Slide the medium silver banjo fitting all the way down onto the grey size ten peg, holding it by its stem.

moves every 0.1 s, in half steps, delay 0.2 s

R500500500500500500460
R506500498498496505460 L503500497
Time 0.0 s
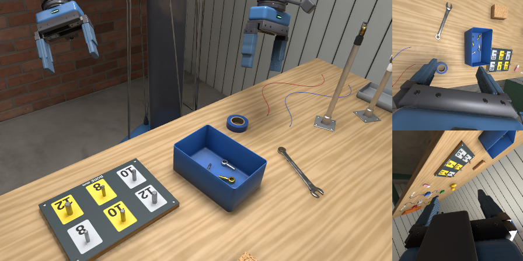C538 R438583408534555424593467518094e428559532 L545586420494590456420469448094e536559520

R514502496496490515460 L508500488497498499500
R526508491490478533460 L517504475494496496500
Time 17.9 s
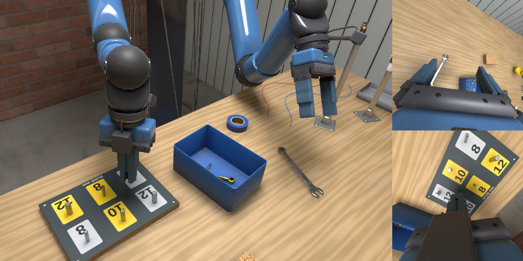C538 R474622361497598483401500514006e452586444 L571592383516577438425468442094e550611466

hold
R500500500
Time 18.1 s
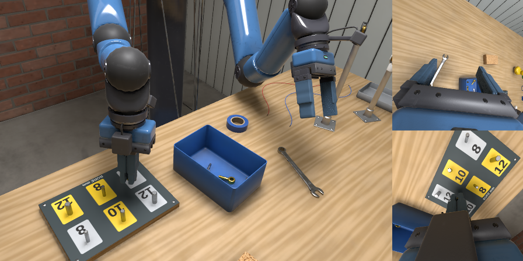C538 R474623361497598483401500514006e452586445 L571593383516577438425468442094e550611466

hold
hold
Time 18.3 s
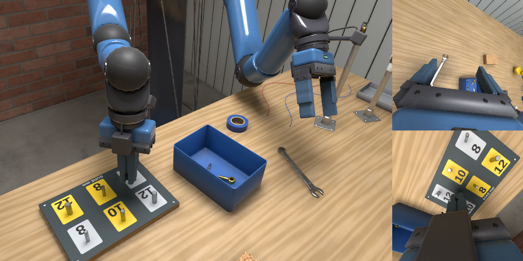C538 R474623361497598483401500514006e452586445 L571592383516577438425468442094e550611466

hold
R500500504
R500500509
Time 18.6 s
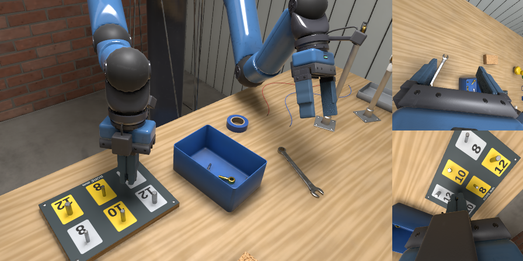C538 R474623361497598483401500514006e452586445 L571593383516577438425468442094e550611466

R500502511
R498502512
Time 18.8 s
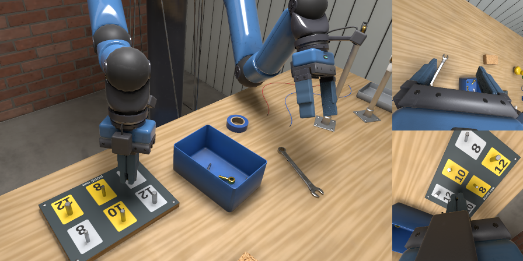C538 R474623362497598483401500514006e452587445 L571593383516577438425468442094e550611466

R498504512
R499504507
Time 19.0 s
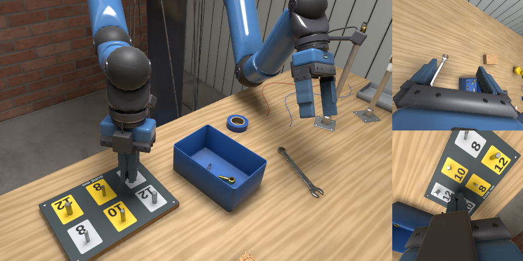C538 R474624363497598483401500514006e452589446 L571593383516577438425468442094e550611466

R502506504
R501508502
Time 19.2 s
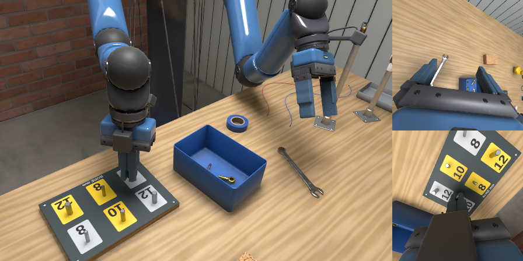C538 R473624364497598483401500514006e452590447 L571593383516577438425468442094e550611466

R500510500
R500510500
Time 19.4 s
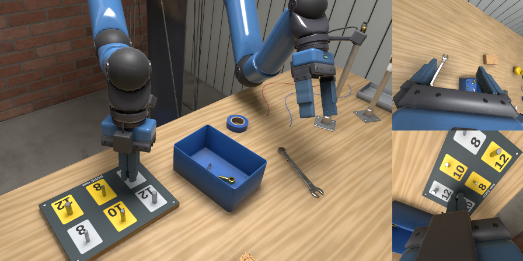C538 R474625364497598483401500514006e452591447 L571592383516577438425468442094e550611466

R498510501
R498510501
